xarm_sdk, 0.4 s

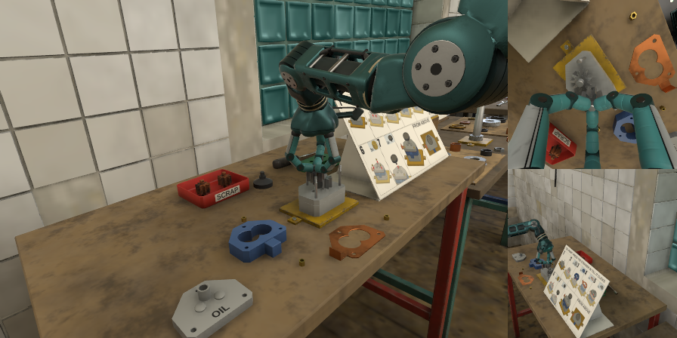R 565 -110 99, 5 -5 -100, -50 87 -7, 7, tips 0 -12 136, 10 6 136, -10 6 136. Base. Camera 100 351 346, 79 -51 -34, -56 -82 -8
arm.set_servo_cartesian([565.2, -110.4, 99.3, -176.1, 0.8, -150.2])
arm.set_gripper_position(39)
arm.move_thumb(0.0, -11.8, 135.9)
arm.move_index(9.6, 5.6, 135.6)
arm.move_middle(-10.4, 6.0, 136.2)
base.move(0.0, 0.0, 0.0)

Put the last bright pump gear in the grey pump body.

arm.set_servo_cartesian([566.3, -110.1, 96.8, -176.5, 0.9, -150.2])
arm.set_gripper_position(0)
arm.move_thumb(0.0, -5.7, 132.4)
arm.move_index(-0.3, -0.4, 127.2)
arm.move_middle(-1.4, -2.0, 128.2)
base.move(0.1, 0.0, 0.0)
